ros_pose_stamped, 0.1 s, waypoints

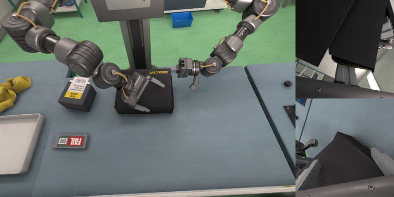R 598 90 104, 3 70 -71, 63 -56 -53, 107. L 468 135 115, -3 -100 0, 30 -1 95, 0. Base. Camera 879 79 614, -48 -2 -88, 5 100 -5
right_pose: {position: {x: 0.5976, y: 0.0898, z: 0.1043}, orientation: {x: -0.872, y: -0.306, z: -0.142, w: 0.354}}
right_gripper: {position: 0.1071}
left_pose: {position: {x: 0.4677, y: 0.1354, z: 0.1151}, orientation: {x: 0.701, y: 0.098, z: -0.117, w: 0.697}}
left_gripper: {position: 0.0000}
base: {forward: 0.0000, left: 0.0000, turn_left: 0.000}

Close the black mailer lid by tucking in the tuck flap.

right_pose: {position: {x: 0.5933, y: 0.0933, z: 0.1030}, orientation: {x: -0.865, y: -0.324, z: -0.144, w: 0.355}}
right_gripper: {position: 0.1063}
left_pose: {position: {x: 0.4698, y: 0.1344, z: 0.1029}, orientation: {x: 0.705, y: 0.020, z: -0.039, w: 0.708}}
base: {forward: 0.0001, left: 0.0000, turn_left: 0.000}
